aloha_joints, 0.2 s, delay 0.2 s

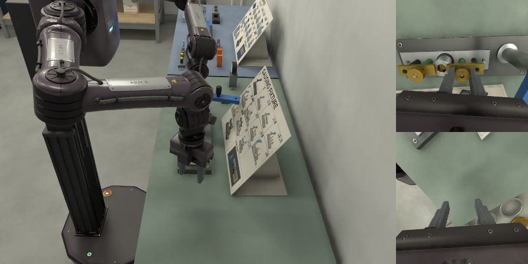R joints 83 77 -95 108 -78 -6 -121, 404 -383 1047, 0 0 -100, 87 -49 0, 50. L joints 78 8 -102 87 -75 -11 162, 410 -28 977, 0 0 -100, 11 99 0, 27. Torso joints 903. Base. Camera 421 -1049 1754, 0 77 -64, 100 2 3
[1.358, 0.137, -1.788, 1.513, -1.309, -0.198, 2.829, 0.25, 1.443, 1.351, -1.666, 1.882, -1.367, -0.100, -2.106, 0.46, 0.903, 0.000, 0.000, 0.000]

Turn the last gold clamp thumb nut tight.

[1.423, 0.113, -1.876, 1.520, -1.241, -0.130, 2.327, 0.00, 1.441, 1.348, -1.667, 1.877, -1.364, -0.101, -2.108, 0.46, 0.904, 0.000, 0.000, 0.000]
